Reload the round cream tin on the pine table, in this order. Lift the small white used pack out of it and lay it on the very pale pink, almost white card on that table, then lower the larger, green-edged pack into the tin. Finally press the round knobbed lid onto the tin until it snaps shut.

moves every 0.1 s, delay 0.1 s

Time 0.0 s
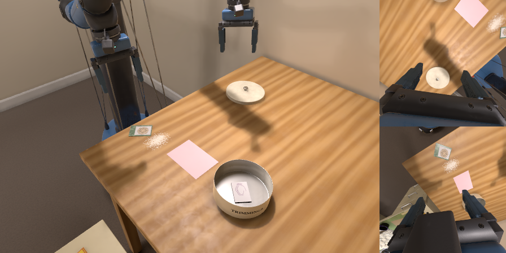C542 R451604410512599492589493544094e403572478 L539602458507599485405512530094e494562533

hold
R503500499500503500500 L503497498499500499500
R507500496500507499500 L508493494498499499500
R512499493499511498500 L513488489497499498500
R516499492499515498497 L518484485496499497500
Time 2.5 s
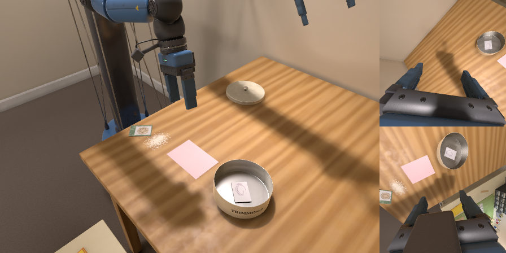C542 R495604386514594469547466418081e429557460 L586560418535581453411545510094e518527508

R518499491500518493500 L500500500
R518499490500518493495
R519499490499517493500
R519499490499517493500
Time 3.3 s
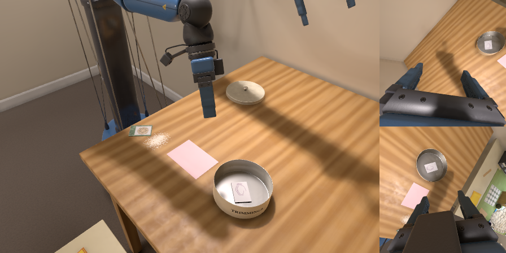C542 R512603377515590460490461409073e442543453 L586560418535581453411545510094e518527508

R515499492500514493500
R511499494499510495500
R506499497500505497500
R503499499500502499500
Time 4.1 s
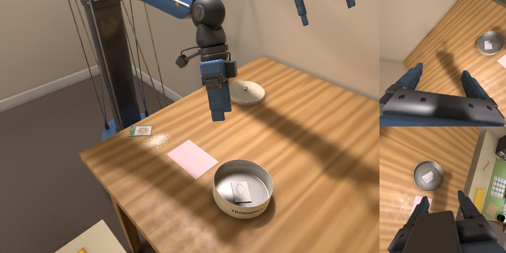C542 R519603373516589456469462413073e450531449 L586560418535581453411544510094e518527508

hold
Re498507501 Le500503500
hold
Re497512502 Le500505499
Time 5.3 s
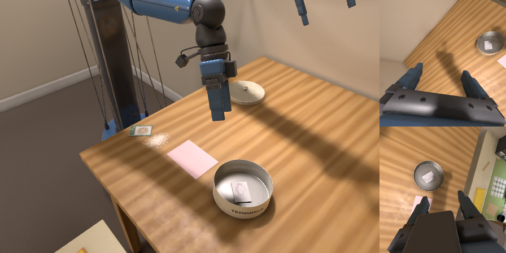C542 R519603373516589456469462413073e448544450 L586560418535581453411545510094e519534507

Re499518500 Le502510497
Re500518500 Le502510497
Re500518500 Le502511497
Re500518499 Le502511497
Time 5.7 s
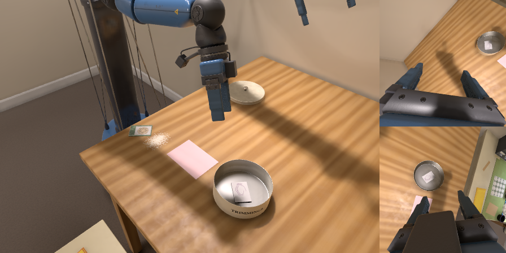C542 R518603373516589456469462413073e448553451 L586560418535581453411545510094e520539506

Re501518499 L500498500e502510497
Re501518499 Le502510497
Re501518498 Le502510497
Re502517498 Le502510497
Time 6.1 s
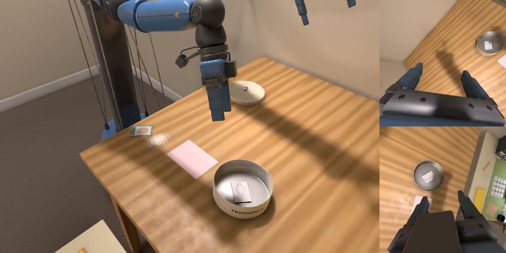C542 R519603373516589456469462413073e448561450 L586560418535581453411545510094e521543504

Re502516498 Le502509497
Re502515498 Le502509497
Re501508499 Le501505498
Re502513498 Le502507497
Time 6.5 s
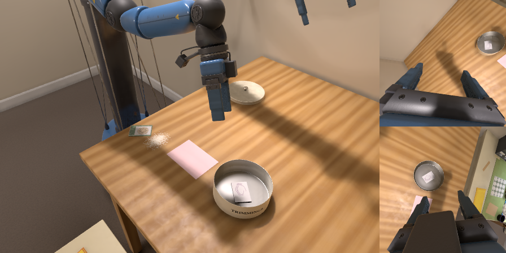C542 R519602373516589456469462413073e449567449 L586559418535581453411545510094e522547503

Re502517498 L499501501e502510497
Re503515497 Le502508497
Re503514497 Le502507497
Re503514497 Le502506497
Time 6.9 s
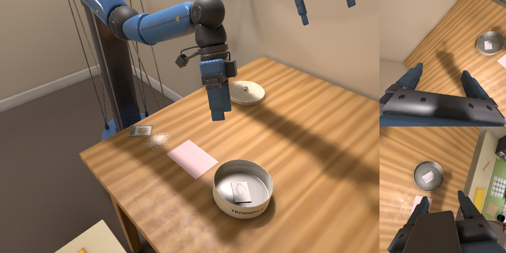C542 R519603373516589456469462413073e451574448 L586560418535581453411545510094e523550502

Re503513497 Le502506497
Re503512497 Le502506498
Re503512497 Le501505498
Re503512497 Le501505498
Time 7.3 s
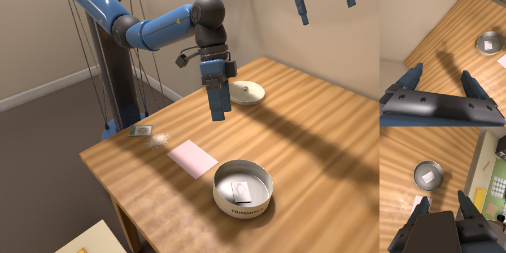C542 R518603373516589456469462413073e452580447 L586560418535581453411544510094e523553501

Re503512497 L500500500e501504498
Re503511497 Le501503498
Re503510497 Le501503499
Re503509497 Le500502499
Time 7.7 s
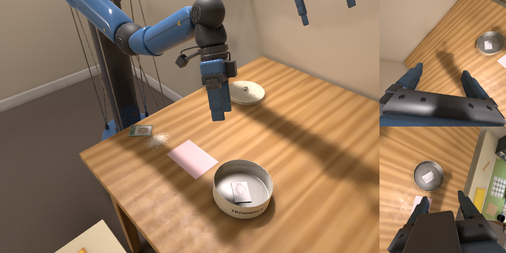C542 R519603373516589456469462413073e454585446 L586560418535581453411545510094e524555500

Re502507498 Le500501500
Re502506498 Le500501500
R500500500e501506498 Le500501500
Re501506499 Le500501500
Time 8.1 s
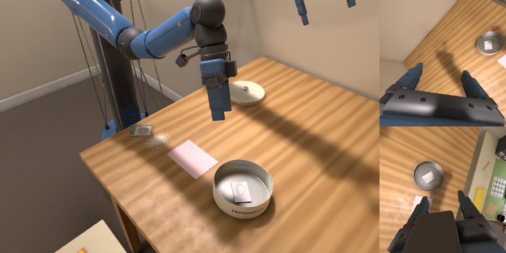C542 R519603373516589456469462413073e455588445 L586560418535581453411545510094e524555500

hold
Re501504499 L500500500e500501500
hold
Re501503500 Le500501500
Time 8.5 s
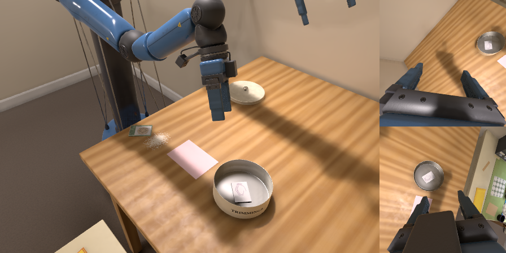C542 R518603373516589456469462413073e456590444 L586560418535581453411545510094e524555500

R500500500
hold
Re500504499 Le500501500
hold
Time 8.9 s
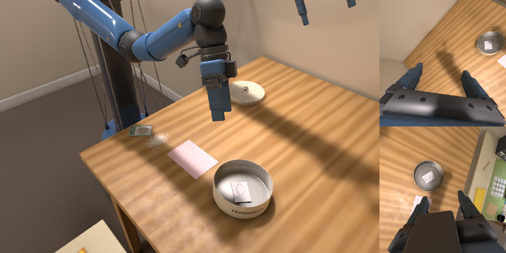C542 R519603373516589456469462413073e456590444 L586560418535581453411544510094e524555500

hold
hold
hold
R502500499500504498500
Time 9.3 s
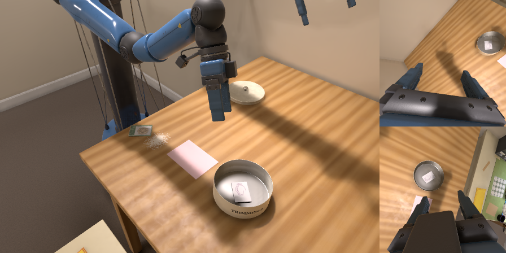C542 R519603373516589456469462413073e456591444 L586560418535581453411545510094e524554500

R505500497500508495500
R508499496500511493500
R510499495500514492500
R511499495500516491500
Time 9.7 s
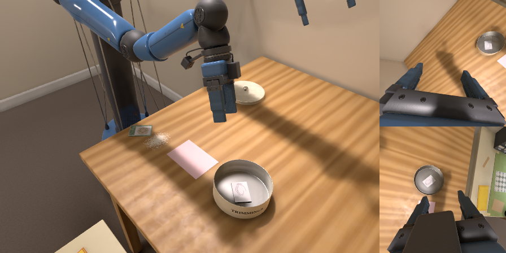C542 R521603372517587454454466418073e457590444 L586560418535581453411544510094e524554500

R510500495500516491500
R510499494500516491500
R511499494500516490500
R511499494499515490500
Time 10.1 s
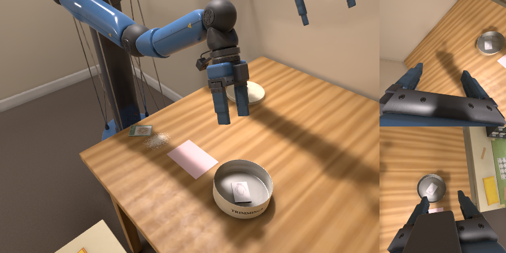C542 R526603369517585450431474432073e459585444 L586560418535581453411544510094e524554500

R511499494499515490500
R511499495500516489500
R511498495500515489500
R510499494500514490500
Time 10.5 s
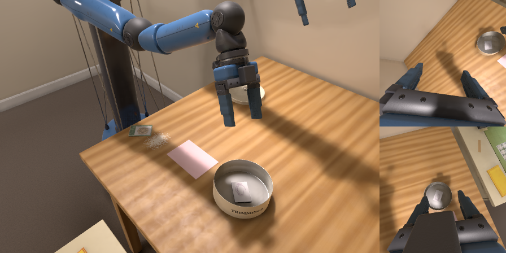C542 R531603367517582446414486452073e461581445 L586560418535581453411544510094e524554500

R509499494500514490500
R507499496500511492500
R505499498500507494500
R503500499
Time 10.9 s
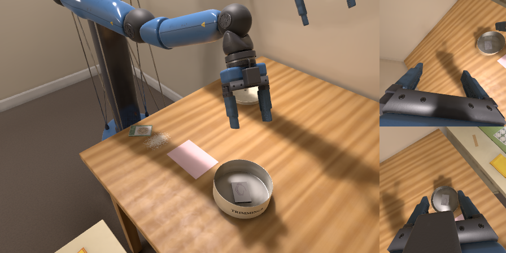C542 R535602364518580443405498469073e462574445 L586560418535581453411544510094e524554500

R501499500500501499500
hold
hold
R500501500
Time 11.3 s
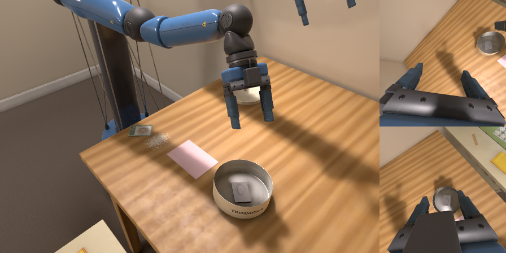C542 R535602364518580442404500471073e462573445 L586560418535581453411544510094e524554500

R500503500 L499503501
R500507500e500508500 L499508501e500511500
R500514500e500515500 L500514500e500515500
R500519500e500519500 L501519499e500518500
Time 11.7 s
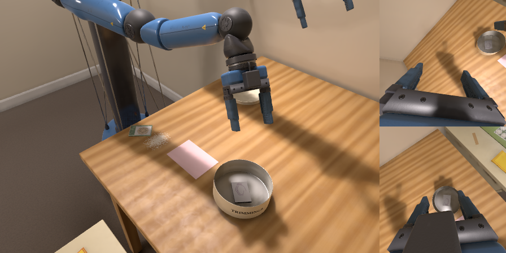C542 R535605364518580442404500470073e462575445 L585563418535581453411545510094e524557500

R500522500e500522500 L500523500e500523500
R499526500e500525500 L500526501e500528500
R500523500e500522500 L500522500e500524500
R500519500e500520500 L500519500e500520500
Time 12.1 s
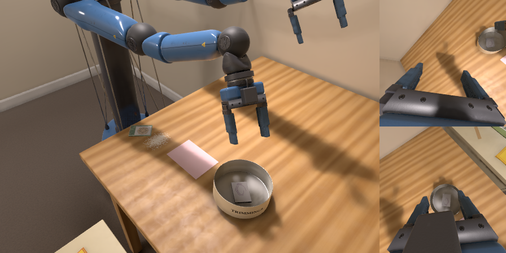C542 R535616364518580442404500470073e462585445 L586574418535581453411544510094e524567500

R500518501e500520500 L499519500e500520500
R500519501e500520500 L499519501e500521500
R500519500e500520500 L499518500e500519500
R500521500e500521500 L500520500e500521500
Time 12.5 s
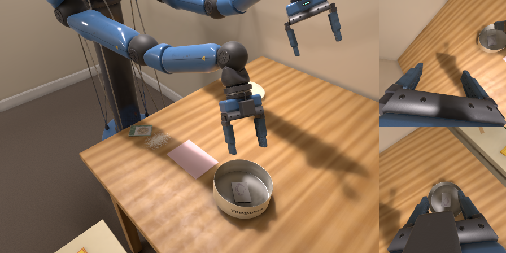C542 R535625364518580442404500470073e462593445 L586582418535581453411545510094e524576500

R499520500e500521500 L500521500e500522500
R499518500e500519500 L500518501e500519500
R500516500e500517500 L500516501e500517500
R500518501e500519500 L500518500e500519500
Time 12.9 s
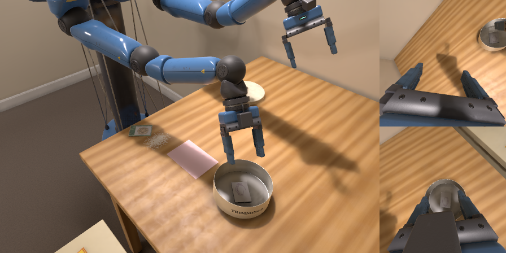C542 R535634364518580442404500470073e462603445 L586591418535581453411545510094e524585500

R500518501e500519500 L500518500e500519500
R500518500e500518500 L500517500e500518500
R500517500e500518500 L499517500e500518500
R500517500e500519500 L499517500e500519500
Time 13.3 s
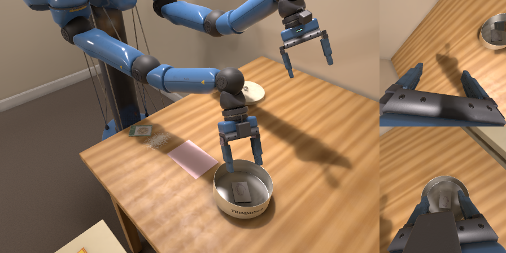C542 R535642364518580442404500470073e462611445 L586599418535581453411545510094e524593500

R499515500e500518500 L500515500e499515501
R499510500e500513500 L500510501e500511500
R500504500e500505500 L500504501e500506500
R500500501e500501500
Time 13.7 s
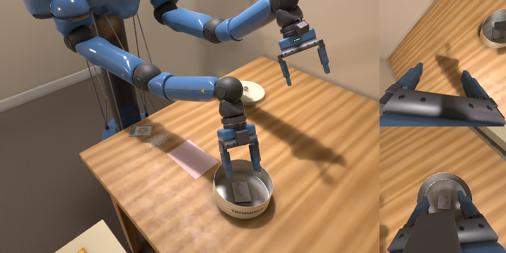C542 R535648364518580442404500470073e462618445 L586605418535581453411545510094e524600500

hold
hold
hold
R500509500
R500518500
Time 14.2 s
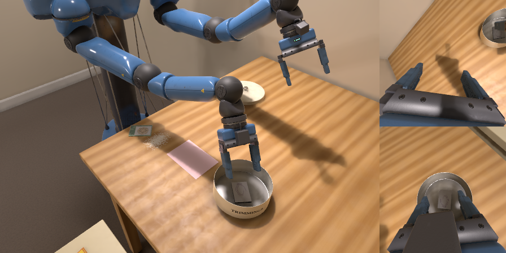C542 R535648364518580442404500470073e462618445 L586605418535581453411544510094e524600500

R500525500
R501529499
R501529500
R500524500
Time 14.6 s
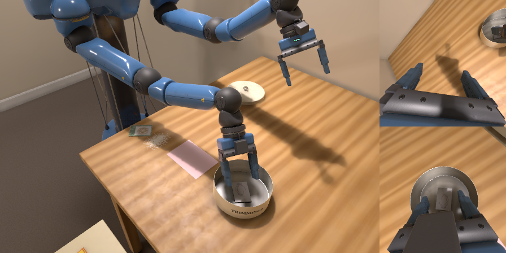C542 R536658364518580442404500470073e462623445 L586605418535581453411544510094e524600500

R500517500
R500511500500499500470
R500506501
R500503500
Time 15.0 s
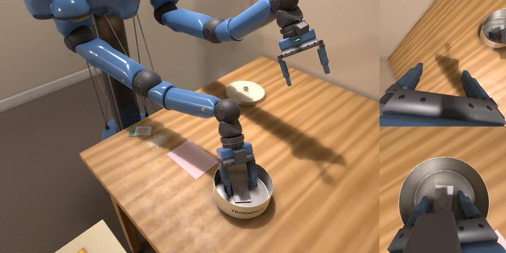C542 R536666364518580442405500470073e461625446 L586605418535581453411544510094e524600500

hold
hold
hold
hold
R499500500500500500493
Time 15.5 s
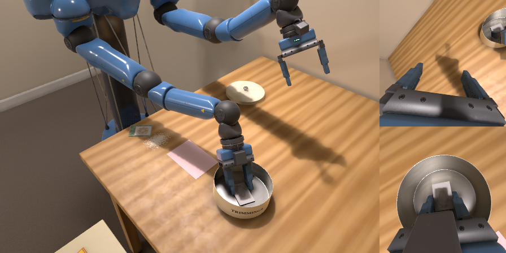C542 R536667364518580442405500470047e461625446 L586605418535581453411544510094e524600500

R499500500500500500504
hold
hold
R500498500 L499498500
R500494500e501491500 L499494500e499495500
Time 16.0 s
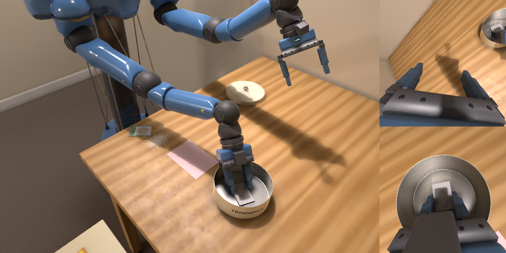C542 R536667364518580442405500470047e461626446 L586605418535581453411544510094e524600500

R500488501e501485500 L500488500
R500482501e501482499 L500483501e500484500
R500479501e501479500 L500479501e500480500
R500474500e501476499 L500474500e500475500
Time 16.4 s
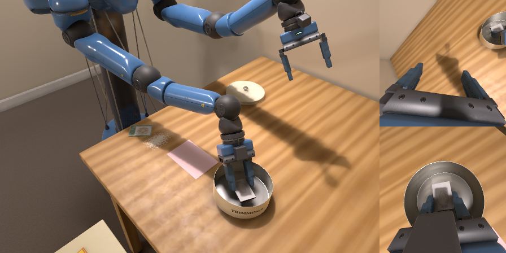C542 R536661364518580442405500470047e461620446 L586599418535581453411544510094e524595500

R499471500e500475500 L500471500e499472500
R499473501e500477500 L499474501e500475500
R500476501e500477500 L499475501e500476500
R500478500500500500500e500477500 L500477500e500478500
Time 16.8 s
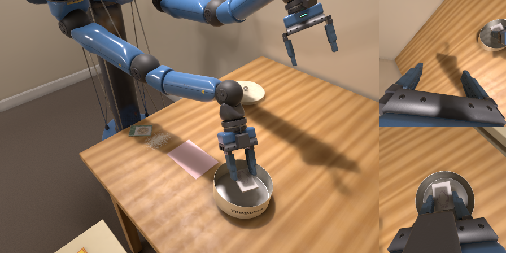C542 R536649364518580443405500470047e461610445 L586587418535581453411544510094e524583500

R500479500e500477500 L500479500e500480500
R500478500e500478500 L500478500e500479500
R500478500e500478500 L500478500e500479500
R499477501e500478500 L499478500e500479500
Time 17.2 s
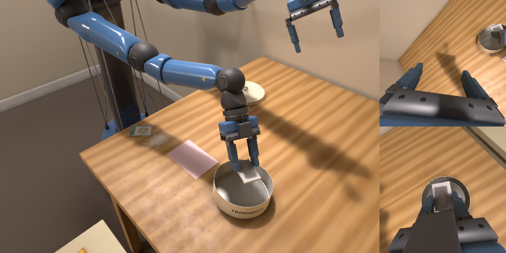C542 R536639364518580443405500470047e461600445 L586577418535581453411545510094e524573500

R499478501e500478500 L499478500e500479500
R500478500e500478500 L500477500e500479500
R500478500e500478500 L500478500e500479500
R500478500e500478500 L500479501e500480500
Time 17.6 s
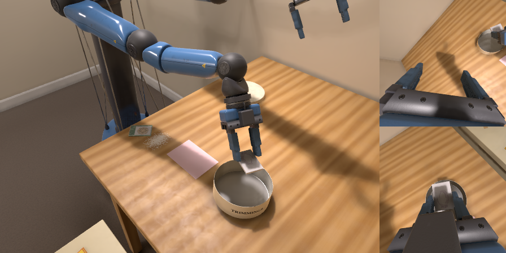C542 R536629364518580443405500470047e461590446 L586567418535581453411545510094e524563500

R500482500e500479500 L500482501e500484500
R499487500e500483500 L500487500e500489500
R499493500 L500493500
R500498500
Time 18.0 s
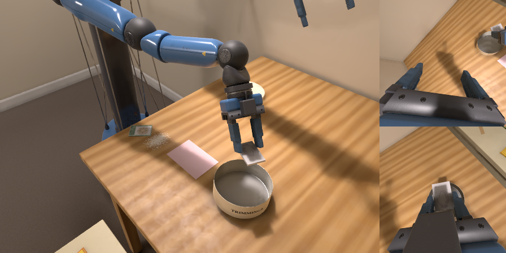C542 R536622364518580443405500470047e461581445 L586560418535581453411545510094e524556500

hold
hold
hold
hold
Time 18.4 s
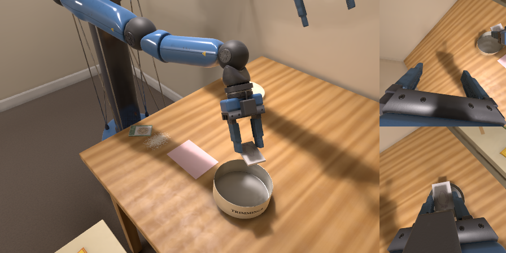C542 R536623364518580443405500470047e461580446 L586561418535581453411544510094e524555500

R494504506500498500500
R489511511500496500500
R483518516500493500500
R478521520500491500500
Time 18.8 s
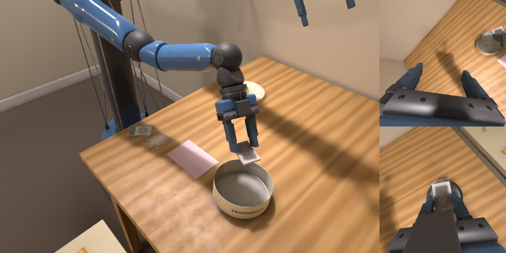C542 R533626367521580443406500465047e459591447 L586561418535581453411544510094e524555500

R474525523500490500500
R473527526500490500500
R472528528500489500500
R471529528500488500500
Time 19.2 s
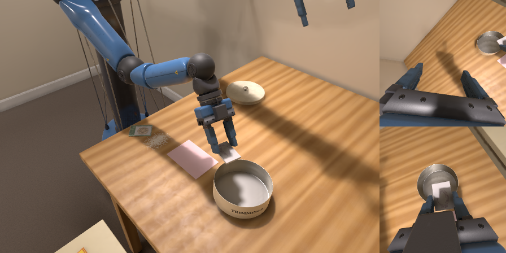C542 R521637378530580447413500451047e447616454 L586561418535581453411544510094e524555500

R471530527500488500500
R471530527501489501500
R472529527501489501500
R474527527500489500500
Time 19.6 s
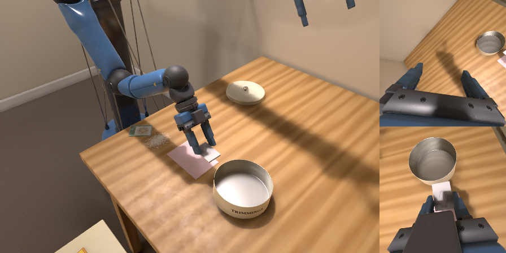C542 R509650390538580454423500437047e432634464 L586561418535581453411544510094e524555500

R477523523500491500500
R483517516500493500500
R490510509500496500500
R496504504
